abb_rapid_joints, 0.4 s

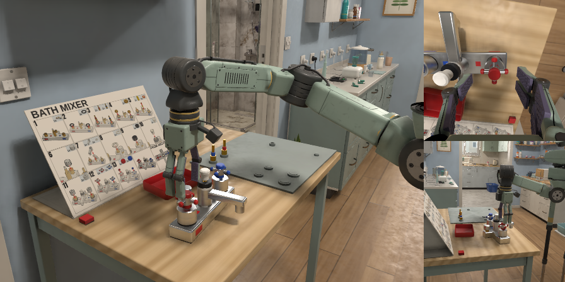R joints 32 105 -81 93 106 -98 68, 729 145 136, 0 0 -100, 8 100 0, 76. Torso joints 601. Base. Camera 404 788 495, 35 -87 -34, -93 -38 0
MoveAbsJ [32.4,105.5,-80.6,92.8,105.9,-98.2,67.5], vmax, fine, tool0;
g_MoveTo 76.2;
Set_torso [600.5];
Set_base [0.0,0.0,0.0];

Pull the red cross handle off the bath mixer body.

MoveAbsJ [32.9,103.2,-83.7,95.3,103.6,-94.9,68.4], vmax, fine, tool0;
g_MoveTo 63.2;
Set_base [0.1,0.0,0.0];
